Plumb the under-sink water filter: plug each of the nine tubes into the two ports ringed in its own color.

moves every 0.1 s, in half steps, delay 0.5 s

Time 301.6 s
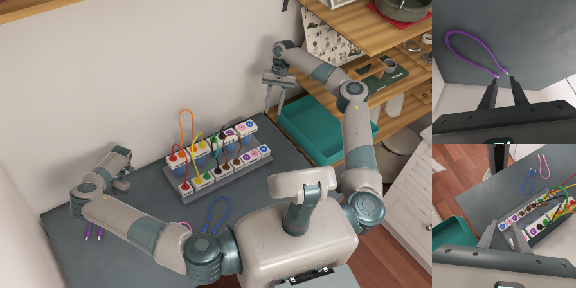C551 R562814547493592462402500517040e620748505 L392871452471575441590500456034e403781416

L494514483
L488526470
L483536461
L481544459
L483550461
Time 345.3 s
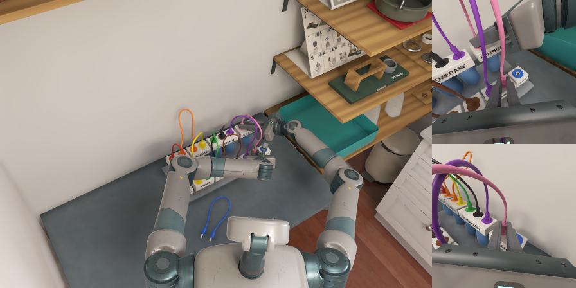C551 R533855566417538540544500590013e625817461 L550874541498561579600500502013e472810466

R503504496 L501502496
R509496495 L499494492e504492503
R520484489 L499484480
R533460480497500492500e535456497 L499464460
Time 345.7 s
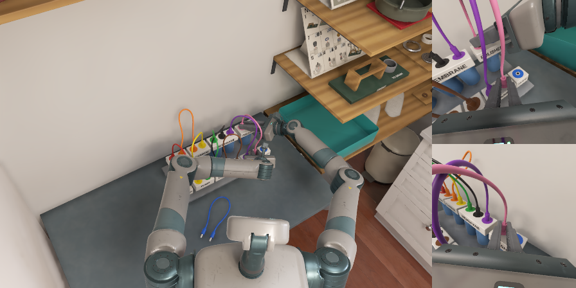C551 R533854566417538541544500590023e626817461 L550874541498561579600500502023e471810466

R546438474494500483500e545418498 L500446441
R550420474486502470500e536374505 L501428430
R550420474480504457517e515348510 L500422427500498500506
R550420476474506450500e488336515 L498424437
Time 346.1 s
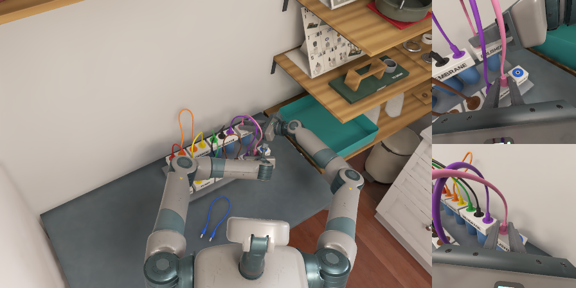C551 R534854565417538540544500590023e627817460 L550874540498561579600500502023e471809467

R554422475471506446500e466348514 L498432451
R558422471471506446500e450362513 L498446469500500500500
R563422466471508446500 L499464480
R568420461471508448500 L499478490
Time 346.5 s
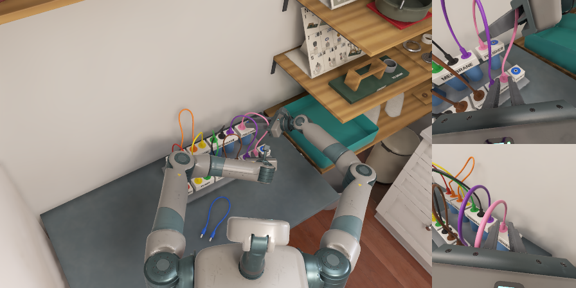C551 R542843561422550539545500590023e635797460 L550864530498561579600500502023e469803468

R571418453472510452500
R574416447473510458500
R574416443480512467500e478428485
R563428452492514487500e518446472
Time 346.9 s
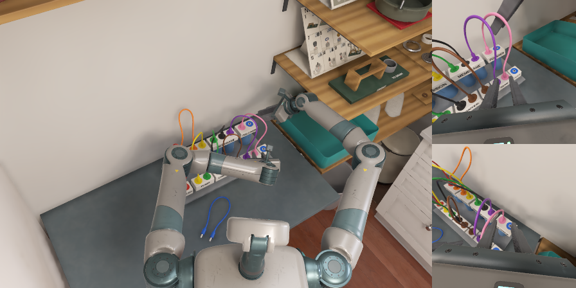C551 R552830557445578530548500588040e630770461 L550853522498561579600500502029e468797468

R549444464503514504500
R535466476506512513500
R524482483507506511500
R511494491
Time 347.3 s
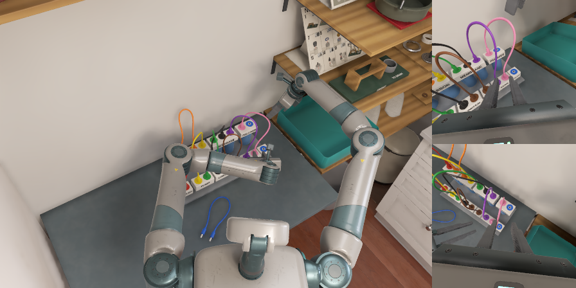C551 R566815549471594519554500584040e624753459 L550851521498561579600500502029e468796468

hold
hold
R497498496
hold
